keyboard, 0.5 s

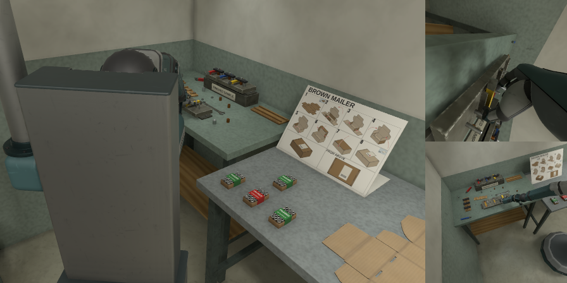R -86 633 1492, 62 48 62, -73 5 68, 28, tips 18 20 123, 15 82 126, 7 43 74. Base. Camera 1536, 2 50 87, 100 -4 0

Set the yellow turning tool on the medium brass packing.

> d7 r24 s14 k2 e3 j5 z34 thumb -3 -3 -1 B 0 0 -0.2
